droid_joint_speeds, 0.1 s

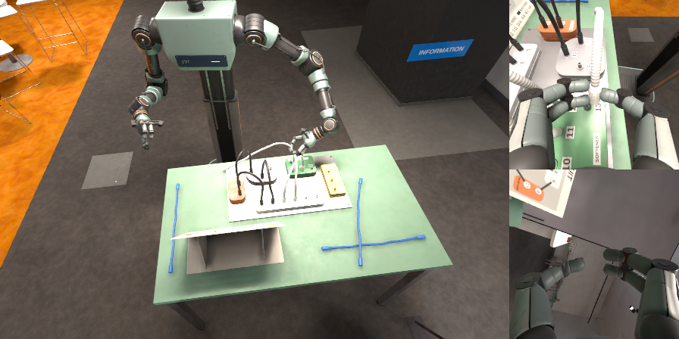R joints -14 11 129 51 -31 -59, 533 -160 421, 90 44 -1, -17 36 92, 23, tips 0 -20 129, 12 19 131, -12 20 131. L joints -23 55 73 118 -76 -33, 299 416 133, 15 -79 -60, -99 -15 -4, 11, tips 0 15 129, 12 -13 130, -12 -12 131. Torso joints 887. Base. Camera 1260 332 1188, -62 -7 -78, -6 100 -4

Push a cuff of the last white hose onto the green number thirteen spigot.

[0.00, 0.00, 0.00, 0.00, 0.00, 0.00, 0.82, 0.000, 0.000, 0.000, 0.000, 0.000, 0.000, 0.000, 0.000, 0.000, -0.13, -0.14, -0.17, 0.56, 0.27, -0.20, 1.00, 0.000, 0.000, 0.000, 0.000, 0.000, 0.000, 0.000, 0.000, 0.000, 0.000, 0.000, 0.000, 0.00]
